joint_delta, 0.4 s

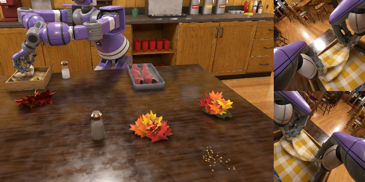R joints 132 28 -101 111 56 -92 116, 550 -61 849, 5 7 -100, 87 -49 1, 0, tips 14 42 123, 21 56 125, 4 58 124, -13 53 122. L joints 123 27 -91 73 103 -53 -16, 630 19 848, -7 -4 -100, -52 85 0, 0, tips 17 -43 123, 20 -57 125, 4 -57 125, -12 -52 121. Torso joints 294. Base. Camera 1197 1151 1258, -74 -51 -44, -56 83 0

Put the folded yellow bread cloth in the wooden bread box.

R488487493506508508527499t503516493i499488495m500496498r500500500 L491518493520498488501500t501484493i500512496m501504498r500500500 T501 B500500500
